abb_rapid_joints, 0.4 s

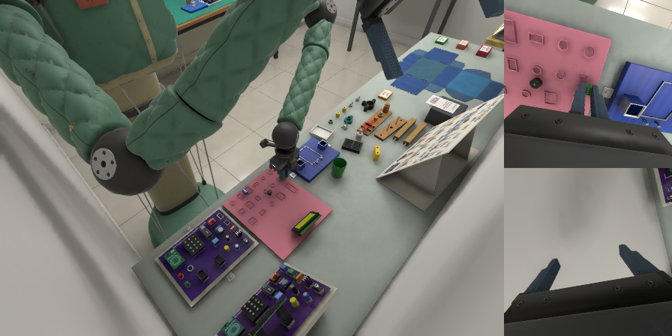R joints 67 -4 -49 93 -4 -116 -41, 863 150 1493, 78 -27 -57, -58 4 -81, 110. L joints 32 56 -78 113 45 -70 67, 505 285 811, 0 0 -100, -10 100 0, 11. Torso joints 945. Camera 982 -190 1649, -53 37 -76, 62 78 -6
T_ROB_R: MoveAbsJ [67.0,-4.1,-48.5,93.2,-3.8,-116.3,-40.9], vmax, fine, tool0;
T_ROB_R: g_MoveTo 110.0;
T_ROB_L: MoveAbsJ [32.3,56.3,-77.6,113.4,44.8,-70.2,67.5], vmax, fine, tool0;
T_ROB_L: g_MoveTo 10.8;
Set_torso [944.6];

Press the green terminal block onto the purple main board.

T_ROB_R: MoveAbsJ [66.9,-4.1,-48.5,93.2,-3.8,-116.2,-40.9], vmax, fine, tool0;
T_ROB_L: MoveAbsJ [34.3,55.3,-77.9,116.4,45.5,-73.9,70.0], vmax, fine, tool0;
T_ROB_L: g_MoveTo 0.3;
